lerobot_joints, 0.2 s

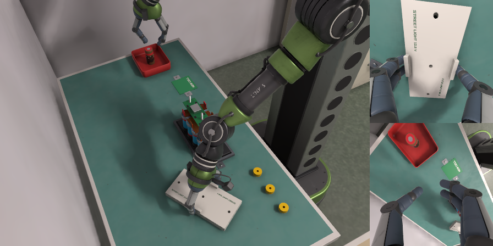R joints 7 -22 104 -22 -47 -145, 368 -287 900, 0 0 -100, -85 53 0, 34, tips 0 -26 145, 12 25 147, -12 25 147. L joints -5 5 44 -57 -25 -97, 448 229 725, 0 0 -100, 87 49 0, 91, tips 0 53 146, 12 -55 147, -12 -55 147. Torso joints 829. Base. Camera 635 618 1557, -24 -60 -76, -90 43 -6
{"right_j1.pos": 7.0, "right_j2.pos": -21.9, "right_j3.pos": 104.0, "right_j4.pos": -22.1, "right_j5.pos": -47.0, "right_j6.pos": -144.7, "right_grip.pos": 27, "right_thumb_x.pos": 0.0, "right_thumb_y.pos": -25.8, "right_thumb_z.pos": 145.5, "right_index_x.pos": 11.5, "right_index_y.pos": 24.9, "right_index_z.pos": 147.0, "right_middle_x.pos": -11.5, "right_middle_y.pos": 25.2, "right_middle_z.pos": 146.9, "left_j1.pos": -4.9, "left_j2.pos": 5.3, "left_j3.pos": 43.8, "left_j4.pos": -57.4, "left_j5.pos": -25.5, "left_j6.pos": -97.4, "left_grip.pos": 72, "left_thumb_x.pos": 0.0, "left_thumb_y.pos": 53.0, "left_thumb_z.pos": 145.7, "left_index_x.pos": 11.5, "left_index_y.pos": -54.8, "left_index_z.pos": 146.9, "left_middle_x.pos": -11.5, "left_middle_y.pos": -54.7, "left_middle_z.pos": 146.8, "t1.pos": 828.9, "forward.pos": 0.0, "left.pos": 0.0, "turn_left.pos": 0.0}

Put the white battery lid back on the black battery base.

{"right_j1.pos": 7.0, "right_j2.pos": -22.0, "right_j3.pos": 104.0, "right_j4.pos": -22.1, "right_j5.pos": -46.9, "right_j6.pos": -144.7, "right_grip.pos": 27, "right_thumb_x.pos": 0.0, "right_thumb_y.pos": -26.1, "right_thumb_z.pos": 145.5, "right_index_x.pos": 11.5, "right_index_y.pos": 24.8, "right_index_z.pos": 147.1, "right_middle_x.pos": -11.5, "right_middle_y.pos": 25.2, "right_middle_z.pos": 147.0, "left_j1.pos": -4.9, "left_j2.pos": 2.2, "left_j3.pos": 51.8, "left_j4.pos": -49.8, "left_j5.pos": -28.3, "left_j6.pos": -106.0, "left_grip.pos": 60, "left_thumb_x.pos": 0.0, "left_thumb_y.pos": 36.0, "left_thumb_z.pos": 145.7, "left_index_x.pos": 11.5, "left_index_y.pos": -40.8, "left_index_z.pos": 147.1, "left_middle_x.pos": -11.5, "left_middle_y.pos": -39.7, "left_middle_z.pos": 147.0, "t1.pos": 828.9, "forward.pos": 0.1, "left.pos": -0.1, "turn_left.pos": 0.0}
